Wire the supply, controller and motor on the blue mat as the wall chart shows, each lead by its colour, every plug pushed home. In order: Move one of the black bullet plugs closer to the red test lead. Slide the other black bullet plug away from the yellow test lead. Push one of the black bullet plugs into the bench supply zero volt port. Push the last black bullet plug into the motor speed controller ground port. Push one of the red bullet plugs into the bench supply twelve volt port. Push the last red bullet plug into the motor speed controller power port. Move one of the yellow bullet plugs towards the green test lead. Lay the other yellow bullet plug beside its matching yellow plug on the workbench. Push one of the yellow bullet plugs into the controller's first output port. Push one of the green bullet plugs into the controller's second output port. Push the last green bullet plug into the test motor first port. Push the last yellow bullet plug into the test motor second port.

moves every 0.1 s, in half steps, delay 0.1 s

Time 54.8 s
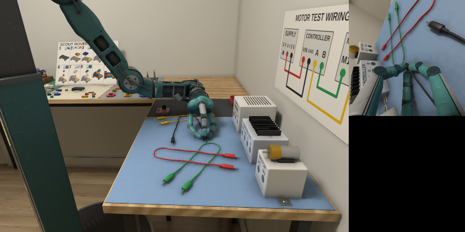C523 R520587411505562421497579562008t500490651i512507652m487507652e456548449

hold
hold
R497494497t500503498i487492492m513493493
R498482499502498501500t500504498i485492491m514492492
R506474500501488498500t500504498
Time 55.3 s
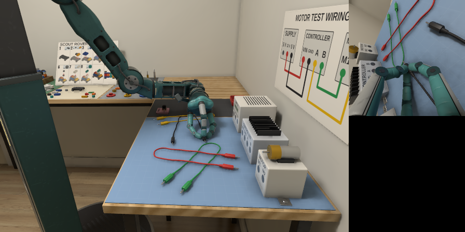C523 R520586411504562422497578562004t500496648i511506652m488507651e455549449

R511476502501476498500
R514478502501464498500
R517480502501454496500t500501499m515492491
R516486503502448494500
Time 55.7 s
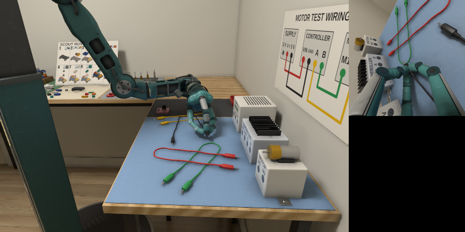C523 R523581411521563425484578561003t500497647i511506652m488507651e443554445

R516494503504446493500
R516500503504446493500i485492491
R515504505499446492500
R512504508496446489500
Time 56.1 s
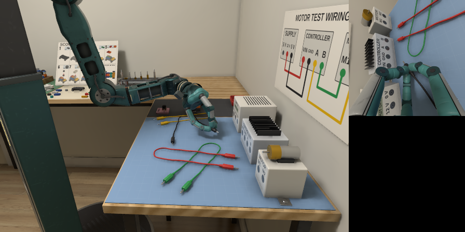C523 R527580412551563442465577553003t500497647i511506652m488507651e425558439

R509504511493446486500
R508502515492446488500
R509502521492446491500
R512502526493446499500i485492491
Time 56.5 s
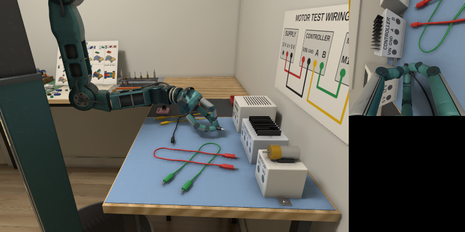C523 R530580415573556462455582535003t500497647i511506652m488507651e414559437

R514504530493448505500i485492491
R513500525495462506500i485492491m515492492
R513498519496474507500t500501500i485492491m515492492
R515494516498480506500i485492491m515492492
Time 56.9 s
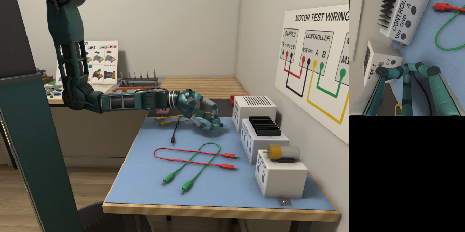C523 R533581421581557488444582512003t500497647i511506652m488507651e411559438

R514496515498484506500i484492491
R517494514496484507500i484492490m515492491
R519492514498484509500i484492490m515492491
R513496509499488504500i485492490m515492491
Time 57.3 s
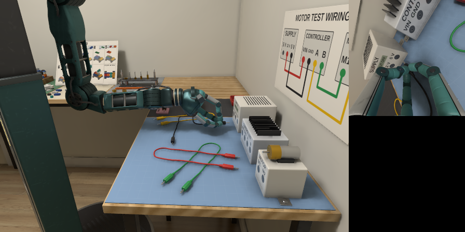C523 R536580425580560496440580503003t500497647i511506652m488507651e414559438

R505498504m515492491
R502498501500500500500i485492491m515492491
Ri485492491m515492491
Ri485492491m515492491
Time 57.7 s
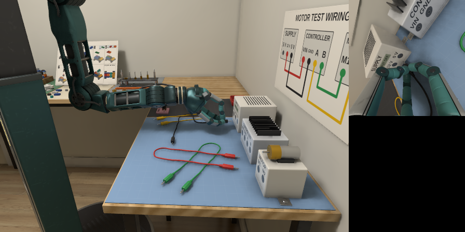C523 R538580426579562500438579500003t500497647i511506651m488507651e416559437

Ri485492491m515492491
Ri485492491m515492491
Ri485493491m515493491
Ri485493491m515493491
Ri485493491m515493491
Rt500502499i483492490m517492490
R510502498500502500500t500503498i481491488m519491488
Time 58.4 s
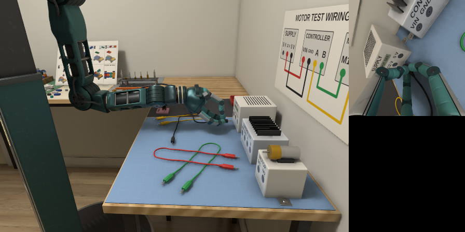C523 R538580426579562500438579500003t500497647i511506651m488507651e416559437

R521502497500504500500i481491488m519491488
R520500499500504500500t500503498i481491488m519491488
R514500499i481491487m519491488
R508500499i481491487m519491488
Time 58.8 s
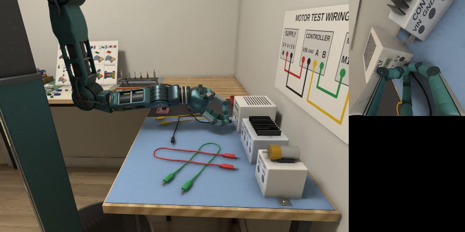C523 R541580425579562498438579502002t500498647i511506651m488507651e420559437

R508500499i481491488m519491488
R508498499i481491488m519491488
R508498499i481491488m519491488
R507500501i481491488m519491488
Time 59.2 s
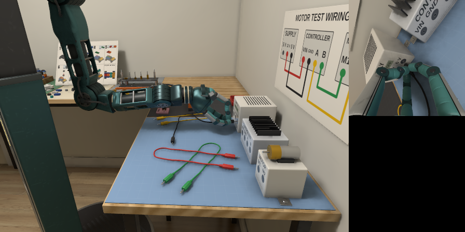C523 R543580425579562498438579502002t500498647i511506651m488507651e422559437

R507500501i481491488m519491488
Rt500502499i481491488m519491488
R506500500i481491488m520491488
Ri481492488m520491488
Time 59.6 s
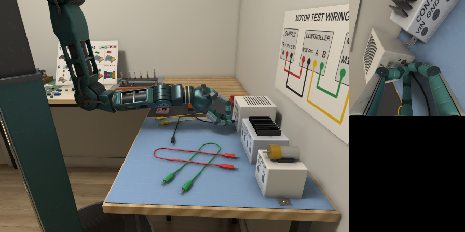C523 R543580425579562498438579502001t500498647i511506651m488507651e422559437

Ri481492488m520491488
Ri480492488m520491488
Ri480492488m520491488
Ri480492488m520491488
R507500501i480492488m520491488
R510500501t500501499i480492488m520492488
Ri480492488m520492487
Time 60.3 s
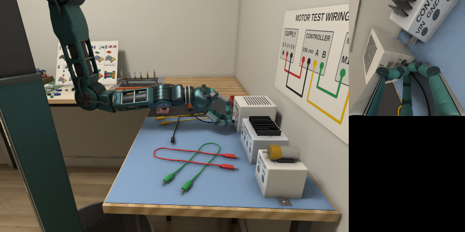C523 R544580425578562498438579502001t500498647i511506651m488507651e422558436

R510498501i480492488m520492487
Ri480492488m520492488
R507498501i480492488m520492488
Rt500501500i480492488m520492488
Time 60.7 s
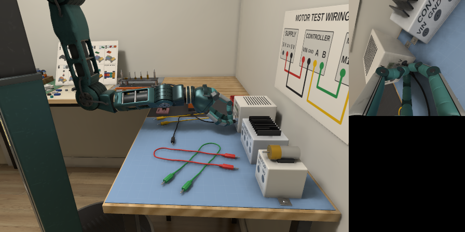C523 R544580425578562498438579502002t500498646i511506651m488507651e423558436

Ri480492488m520492488
Ri480492488m520492488
Ri480493488m520492488
Rt500503498i477491485m523491485
R504500501t500509494i470487478m530486478
R502500501t500508495i475489483m525489483
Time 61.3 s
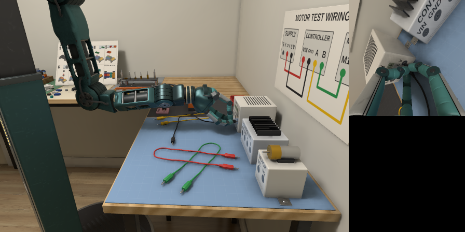C523 R544580425578562498438579502001t500499646i510506651m488507651e423558436

Rt500502499i490495495m510495495
R499500502t500497502i501501501m499501501
Rt500496501i502501500m498501500
R496504502t500496501i502501500m497502500
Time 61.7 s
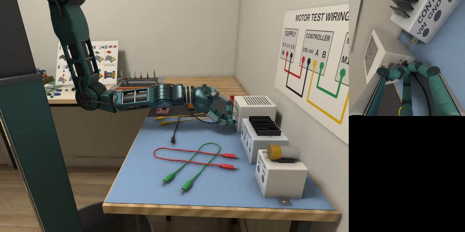C523 R544579425579562498438579502002t500499646i512507652m488507651e423558436

R492506503500502500500t500496501i502501500
R487508502500504497500i501501500m498501500
R485510503500506497500m499501500
R485510503500508497500i500500499
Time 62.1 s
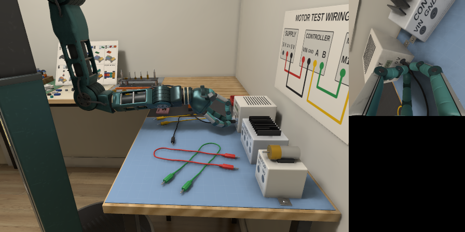C523 R542581425579561496439579503008t500494647i514508652m486508651e421559437

R490508502m501500500
Rm502499500
Rt500503498
Rt500493504i501501502m498501502
Ri499499502m501499502
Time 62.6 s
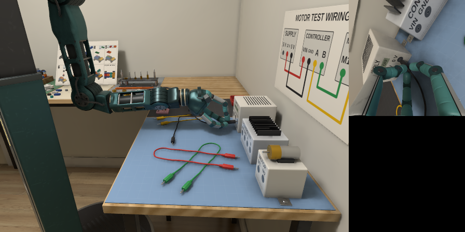C523 R541582426580560494441580504009t500492648i514508651m487508651e418559437

Ri498499501m502499501
Rt500497501i496498500m504498500
Rt500502499i496498498m503498498
Rt500505497i493496496m506497496
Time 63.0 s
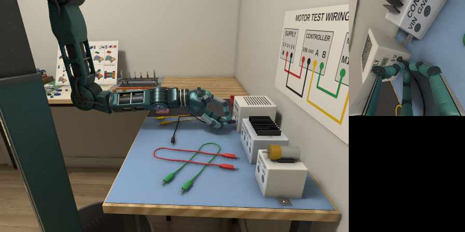C523 R540582426580560494440580504012t500486652i512507653m488507652e418559437

Rt500506498
R500500500
Ri494497497m505497498
Rt500506497i493496496m506497497
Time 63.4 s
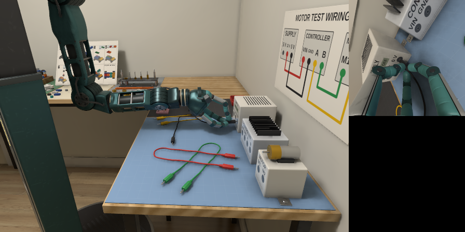C523 R541582426580560494440580504007t500487651i510506651m490506650e418559437

Rt500507497i492495496m507496497
Ri491495495m508495496
R500500500t500508496i490494494m509495495
R500498500t500509496i489494493m510494494
R500494500t500510495i488493492m511494493
R503494500t500510495i487492492m512493493
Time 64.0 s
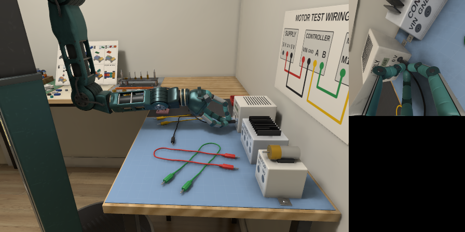C523 R541581426580560494440580504005t500489651i510506651m491505650e418559437

R506496500t500511494i486492491m513493492
R511496499i485491490m514492491
R515496497t500511494i484491490
R520496499t500512494i483490489m515491490
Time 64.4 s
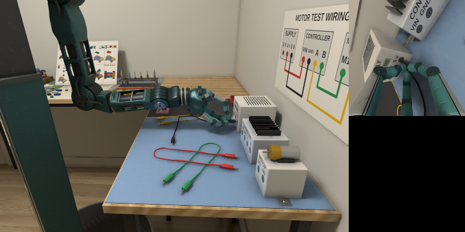C523 R541581426580560494440580504003t500490650i510506651m492505650e419559437

R523496498t500512493i482490488m516491489
R524494500t500510495i484491490m514492491
R527494499t500506497i489494494m509495495
Rt500501500i494497498m504498499
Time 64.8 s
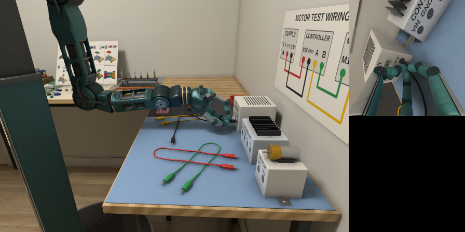C523 R542580425579561494439579504003t500491650i510506650m492505650e421559437

Ri495497498m503499499
R518498500
R510498501
R504500501
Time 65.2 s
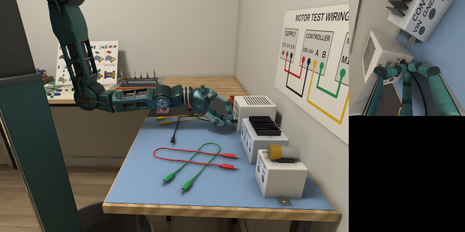C523 R543580425579561494439579504004t500491650i510506651m491505650e421559437

R502500501
R502500501
hold
hold
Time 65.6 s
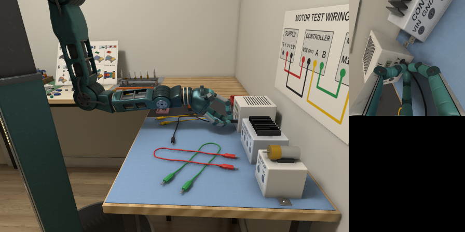C523 R543581425580560494440580504005t500490651i510506651m491505650e421559437

R500500500t500501500i495497498m503498499
R499500502t500498500i499499499m499500500
R497500500t500494501i503502500m496503501
R496500502t500492502i505503501m494503502
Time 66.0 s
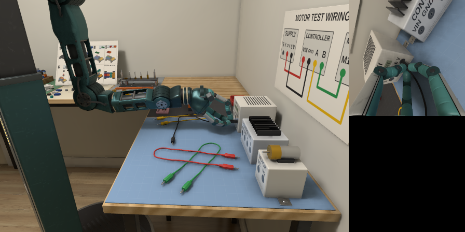C523 R542581425580560494440580505005t500490651i511506652m491505651e420559437

R489492501t500494501i505503501m494503502
R480482501500498500500t500496501
R477472502501500496500t500496500i504502500m496503500
R475470502502502491500t500496500i503502500
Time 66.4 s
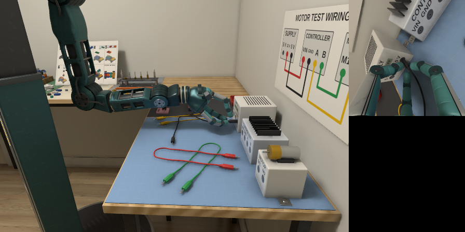C523 R540579426580560494440580504019t500482652i516509652m485509653e418559437

R463484500503506487500
R450498496506512481500t500499500
R444506491506518481500
R445510487505522491500
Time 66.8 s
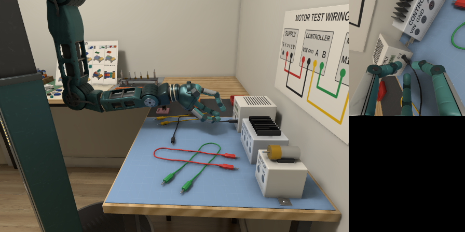C523 R531575425586550491450586510026t500478652i518511652m482511652e405558438

R449514482507524498500
R454510476507528504500
R461504474508532507500
R466500478509536514500
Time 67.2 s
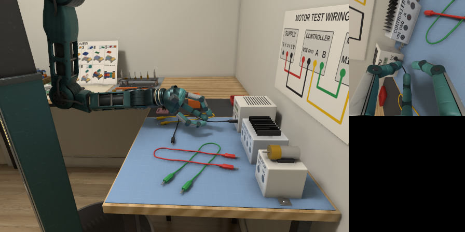C523 R521577421584550479455586522026t500479652i519511652m482511652e399557437

R470500482510542519500
R476498488509548521500
R479494490506554521500
R481490494503558515500
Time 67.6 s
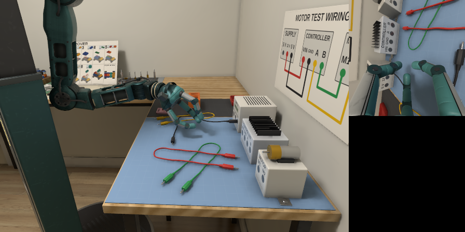C523 R513577416565562456456578545026t500479652i519511652m482511652e406558435

R481488497498560509500
R482486500495560506500
R483484501492558506500
R483484501493554505500
